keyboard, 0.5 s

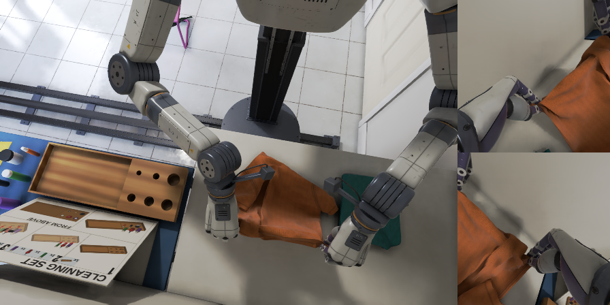R -9 717 27, 3 99 -10, 1 -10 -99, 0, tips 14 40 125, 22 51 126, 3 51 126, -13 47 122, -28 49 109. L 232 716 -23, -7 99 -8, 43 10 90, 0, tips 15 -38 125, 22 -52 126, 6 -52 126, -13 -47 121, -28 -49 109. Base. Camera 893, -2 95 30, 100 2 0

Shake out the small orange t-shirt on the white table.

R> a9 r84 w35 k2 q6 l3 L> a4 r84 w34 e5 j4
